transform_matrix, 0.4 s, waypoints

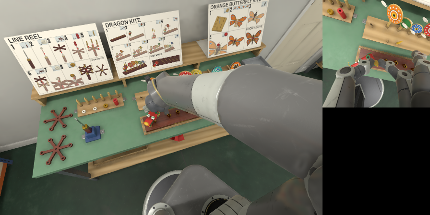R 261 451 191, 22 33 -92, 92 -38 9, 6, tips 0 -16 175, 30 99 175, 0 13 178, -30 99 175. Base. Head 40 59. Camera -8 199 783, 39 33 -86, 64 -77 0
matrix: 0.319 0.921 0.223 0.261 0.863 -0.379 0.333 0.451 0.392 0.086 -0.916 0.191; gripper: 0.006; thumb: 0.000 -0.016 0.175; index: 0.030 0.099 0.175; middle: 0.000 0.013 0.178; ring: -0.030 0.099 0.175
base: 0.000 0.000 0.000
head: 0.693 1.033

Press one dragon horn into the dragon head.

matrix: 0.258 0.945 0.199 0.245 0.883 -0.314 0.348 0.444 0.391 0.086 -0.916 0.187; gripper: 0.000; thumb: 0.000 0.002 0.168; middle: 0.000 -0.014 0.163
